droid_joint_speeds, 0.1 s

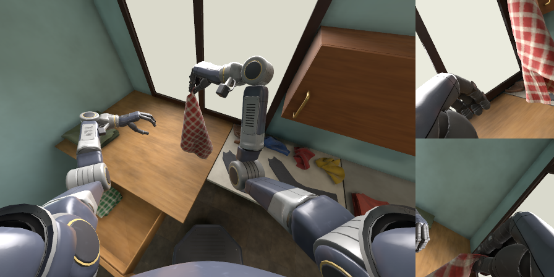R joints -21 54 13 90 35 -88 -29, 567 53 1235, 28 45 -85, 48 70 53, 0, tips 16 42 126, 23 52 126, 4 52 128, -13 47 121, -28 49 110. L joints 38 57 -17 29 85 -96 -80, 586 298 999, 3 -60 -80, -53 67 -52, 42, tips 15 -19 124, 21 -75 125, 4 -75 125, -12 -76 121, -28 -78 109. Torso joints 674. Base. Head 0 52. Camera 110 2 1528, 61 0 -79, 0 -100 0

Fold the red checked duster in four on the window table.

[0.12, 0.15, 0.05, -0.34, 0.43, -0.16, -0.42, 1.00, 0.000, 0.000, 0.000, 0.000, 0.000, 0.000, 0.000, 0.000, 0.000, 0.000, 0.000, 0.000, 0.000, 0.000, 0.000, -0.07, 0.13, -0.01, -0.31, 0.01, -0.07, -0.12, 0.57, 0.000, 0.000, 0.000, 0.000, 0.000, 0.000, 0.000, 0.000, 0.000, 0.000, 0.000, 0.000, 0.000, 0.000, 0.000, 0.000, 0.000, 0.000, 0.00, 0.00, 0.00]
